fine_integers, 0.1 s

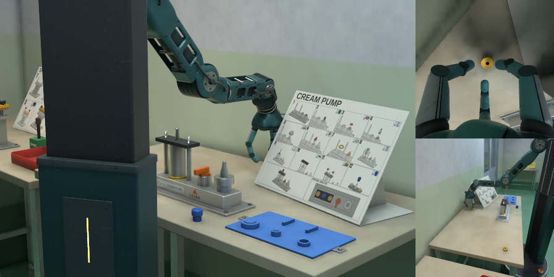R 580 -216 897, 0 1 -100, -99 14 1, 46, tips 0 -31 152, 27 16 152, -27 16 153. Base. Camera -1349 -642 1397, 93 30 -22, 30 -95 0
58020,-21577,89743,-20613,23693,125,4605,0,-3110,15246,2713,1567,15241,-2731,1577,15252,0,0,0

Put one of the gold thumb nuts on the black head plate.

58050,-21580,89749,-20523,23712,50,4597,0,-3100,15265,2697,1573,15247,-2750,1545,15258,-1,0,-1
